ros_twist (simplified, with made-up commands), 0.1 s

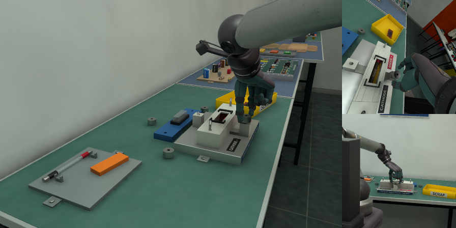R 518 -43 81, 0 0 -100, -7 -100 0, 26, tips 16 18 124, 15 75 126, 7 44 74, -10 40 66, -21 39 60. Camera 269 613 346, 56 -75 -36, -80 -60 0

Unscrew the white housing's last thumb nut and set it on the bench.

twist: {linear: {x: 0.003, y: -0.004, z: -0.025}, angular: {x: 0.00, y: 0.00, z: 0.00}}
gripper: {position: 0.021}
thumb: {thumb_x: -0.010, thumb_y: 0.056, thumb_z: 0.000}
index: {index_x: 0.001, index_y: -0.069, index_z: 0.000}
middle: {middle_x: 0.000, middle_y: 0.000, middle_z: 0.000}
ring: {ring_x: 0.000, ring_y: 0.000, ring_z: 0.000}
little: {little_x: 0.000, little_y: 0.000, little_z: 0.000}
